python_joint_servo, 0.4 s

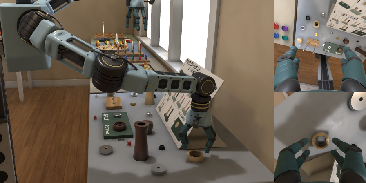R joints 53 47 -52 51 -114 82 39, 542 -464 57, 0 0 -100, -75 67 0, 59, tips 18 -37 131, 19 37 131, -19 37 132, -19 -37 132. L joints 122 12 -108 60 -58 97 -46, 540 75 412, 0 0 -100, 0 -100 0, 112, tips 19 66 131, 19 -66 131, -19 -66 131, -19 66 131. Torso joints 753. Base. Camera -5 -1210 542, 38 87 -31, 92 -39 1
right.servo_j([0.925, 0.829, -0.902, 0.892, -1.994, 1.427, 0.677])
right.gripper.move(0.059)
right.move_thumb(0.018, -0.037, 0.131)
right.move_index(0.019, 0.037, 0.131)
right.move_middle(-0.019, 0.037, 0.132)
right.move_ring(-0.019, -0.037, 0.132)
left.servo_j([2.138, 0.215, -1.894, 1.046, -1.004, 1.696, -0.795])
left.gripper.move(0.112)
left.move_thumb(0.019, 0.066, 0.131)
left.move_index(0.019, -0.066, 0.131)
left.move_middle(-0.019, -0.066, 0.131)
left.move_ring(-0.019, 0.066, 0.131)
torso.move(0.753)
base.move(0.000, 0.000, 0.000)

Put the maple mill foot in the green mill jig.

right.servo_j([0.916, 0.810, -0.907, 0.859, -1.997, 1.401, 0.665])
right.move_thumb(0.018, -0.038, 0.131)
